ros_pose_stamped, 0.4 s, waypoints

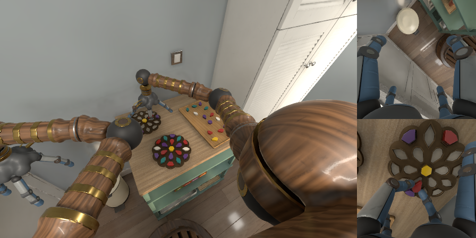R 774 -241 48, -1 0 -100, 94 -35 -1, 21, tips 0 -20 179, 141 0 162, 0 21 179, -139 0 163. L 605 329 119, 0 0 -100, 0 -100 0, 195, tips 0 110 179, 110 0 179, 0 -110 179, -110 0 179. Base. Head -32 46. Camera 107 -44 709, 59 -37 -72, -53 -85 0
right_pose: {position: {x: 0.7738, y: -0.2414, z: 0.0478}, orientation: {x: -0.821, y: -0.570, z: 0.003, w: 0.004}}
right_gripper: {position: 0.0214}
right_thumb: {thumb_x: 0.0000, thumb_y: -0.0204, thumb_z: 0.1793}
right_index: {index_x: 0.1412, index_y: 0.0000, index_z: 0.1619}
right_middle: {middle_x: 0.0002, middle_y: 0.0206, middle_z: 0.1790}
right_ring: {ring_x: -0.1392, ring_y: 0.0000, ring_z: 0.1632}
left_pose: {position: {x: 0.6045, y: 0.3286, z: 0.1192}, orientation: {x: -1.000, y: 0.000, z: 0.001, w: 0.001}}
left_gripper: {position: 0.1954}
left_thumb: {thumb_x: 0.0000, thumb_y: 0.1097, thumb_z: 0.1789}
left_index: {index_x: 0.1098, index_y: 0.0000, index_z: 0.1788}
left_middle: {middle_x: 0.0000, middle_y: -0.1098, middle_z: 0.1788}
left_ring: {ring_x: -0.1098, ring_y: 0.0000, ring_z: 0.1788}
base: {forward: 0.0000, left: 0.0000, turn_left: 0.000}
head: {pan: -0.557, tilt: 0.802}

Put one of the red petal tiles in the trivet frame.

right_pose: {position: {x: 0.7755, y: -0.2407, z: 0.0472}, orientation: {x: -0.821, y: -0.571, z: -0.001, w: 0.003}}
right_gripper: {position: 0.0066}
right_thumb: {thumb_x: 0.0000, thumb_y: -0.0183, thumb_z: 0.1790}
right_index: {index_x: 0.1409, index_y: 0.0000, index_z: 0.1622}
right_middle: {middle_x: 0.0001, middle_y: 0.0180, middle_z: 0.1777}
right_ring: {ring_x: -0.1391, ring_y: 0.0000, ring_z: 0.1632}
left_pose: {position: {x: 0.6040, y: 0.3280, z: 0.1196}, orientation: {x: -1.000, y: 0.000, z: 0.001, w: 0.001}}
base: {forward: 0.0000, left: -0.0001, turn_left: 0.000}
